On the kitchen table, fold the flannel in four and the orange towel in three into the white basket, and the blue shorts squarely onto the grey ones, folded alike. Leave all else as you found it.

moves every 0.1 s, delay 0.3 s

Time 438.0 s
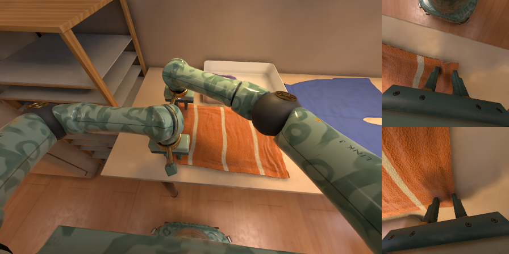C555 R491614357503596526400500509026e544554296 L485614297500600506400500509026e413565301 E505555

R503504500500500500495 L502503500500500500495
L502503499
R503503500499500500495 L502502499500500500494
L502503499
R504504500500501500494 L502503499500500500494
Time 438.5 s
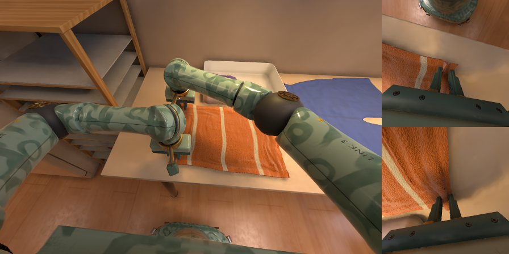C555 R492614357502596527400500509016e546554296 L486614297500600506400500509017e414565301 E505555

R504503500500501500494 L502503499500500500494
R504503500500500500495 L502503500
R503504500500500500495
R501504500
hold
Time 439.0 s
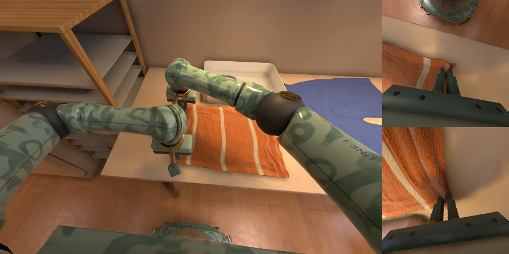C555 R493614357502597526400500509008e547554297 L487614297500600506400500509007e415565301 E505555

R501504500499500499500
hold
R501503500
hold
hold
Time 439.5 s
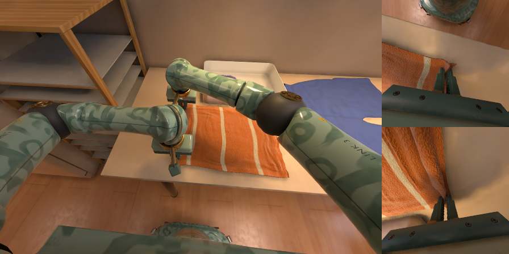C555 R493614357502597526400500509008e547554297 L487614297500600506400500509006e415565301 E505555

R502500500500500501500 L501500499
R503496500 L502496499500500501500
R505490499500500502500 L504490499499500503500
R506485499500500504500 L506485498500500504490
R506483498500500504500 L507484497500500504500
R507484498500500504500 L507484498500500504500
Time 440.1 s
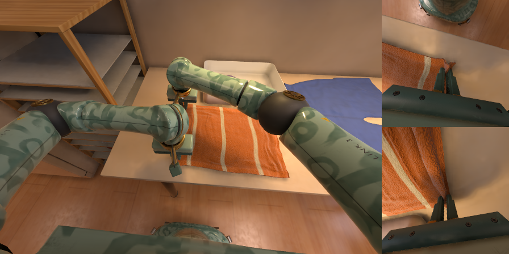C555 R494613357501597526400499509008e548554296 L488613296499600506400499509006e416564302 E505555

R508485499501500505500 L508485499500500505500
R509485499501500507500 L510485498500500507500
R510485498501500507500 L511486497500500507500
R510487498502500507500 L511487498500500507500
R509489499502500506500 L509490498500500506500
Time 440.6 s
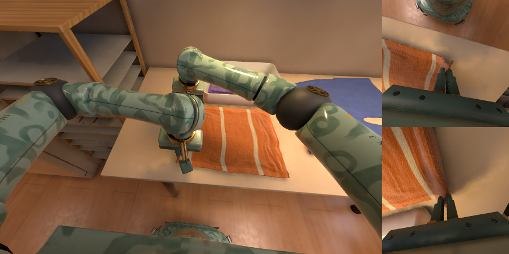C555 R498605356493596527401490509008e558552298 L492605296490599506401490509005e424554307 E505555

R507493499501501504500 L507492498500500504500e516491502
R504496499500501502500 L503496498500500502500
L500499499500500501500
hold
hold
